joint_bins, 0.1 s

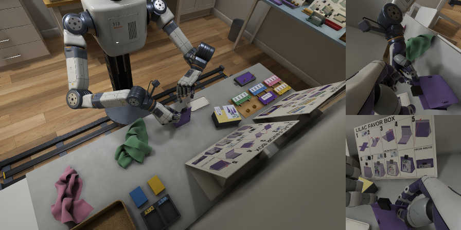R joints 45 23 -42 99 43 -55 70, 629 16 103, 6 78 -62, 100 -6 1, 0, tips 16 38 123, 24 52 124, 7 52 125, -10 43 56, -22 42 51. L joints 52 21 -26 99 65 -87 -54, 603 76 168, 47 -9 -88, 2 100 -9, 33, tips 15 -14 124, 15 -80 125, 6 -44 74, -10 -40 66, -22 -39 59. Torso joints 583. Base. Camera 964 -326 802, -41 38 -83, 55 83 11

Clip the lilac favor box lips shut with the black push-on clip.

128 128 128 128 128 128 128 0 128 128 128 128 128 128 128 128 128 128 128 128 128 128 128 128 128 128 128 128 128 128 97 128 131 129 129 124 129 128 128 134 128 128 128 128 128 128 128 128 128 128
